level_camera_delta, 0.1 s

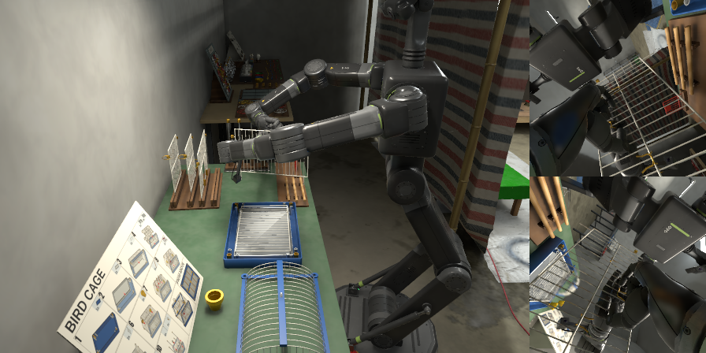R 4 516 1328, -25 17 -95, 97 -1 -25, 23, tips 17 20 107, 17 72 108, 6 45 62, -10 43 56, -22 42 51. L 20 529 1331, 25 15 96, -97 0 25, 29, tips 16 -16 107, 16 -77 108, 6 -44 74, -10 -40 66, -21 -39 60. Base. Camera 752, -1 44 90, 100 2 0

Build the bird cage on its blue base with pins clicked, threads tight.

R500500500500500500485t500506498i501494498m500500500r500500500l501499501 L501500505500500500499t500500500i500500500m500500499r500500500l500500500 B500500500
